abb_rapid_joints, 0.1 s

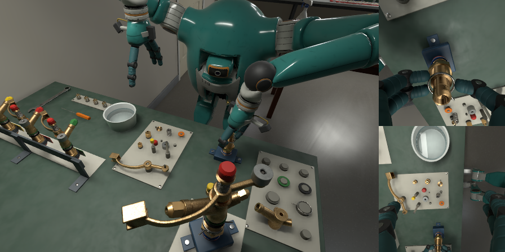R joints 146 73 -98 113 -57 88 64, 418 -163 248, -1 0 -100, -100 -1 1, 126, tips 0 -75 146, 12 74 147, -12 74 147. L joints 127 70 -102 117 -73 62 48, 447 138 85, 1 -15 -99, 94 -32 6, 33, tips 0 26 129, 12 -24 130, -12 -25 130. Torso joints 412. Base. Camera 881 174 537, -67 -27 -69, -39 92 2
T_ROB_R: MoveAbsJ [146.5,73.3,-98.1,112.7,-56.8,87.5,64.4], vmax, fine, tool0;
T_ROB_R: g_MoveTo 126.1;
T_ROB_R: Set_thumb [0.0,-74.9,145.6];
T_ROB_R: Set_index [11.5,73.6,146.7];
T_ROB_R: Set_middle [-11.5,73.6,146.7];
T_ROB_L: MoveAbsJ [126.5,70.1,-102.5,117.2,-73.5,62.3,47.9], vmax, fine, tool0;
T_ROB_L: g_MoveTo 33.4;
T_ROB_L: Set_thumb [0.0,26.0,129.1];
T_ROB_L: Set_index [11.5,-24.2,130.2];
T_ROB_L: Set_middle [-11.5,-24.7,130.5];
Set_torso [412.5];
Set_base [0.0,0.0,0.0];

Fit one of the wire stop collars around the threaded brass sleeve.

T_ROB_L: MoveAbsJ [127.3,68.1,-103.0,116.9,-74.6,63.7,49.9], vmax, fine, tool0;
T_ROB_L: g_MoveTo 18.9;
T_ROB_L: Set_thumb [0.0,21.9,128.1];
T_ROB_L: Set_index [11.5,-20.9,128.6];
T_ROB_L: Set_middle [-11.5,-20.7,129.0];
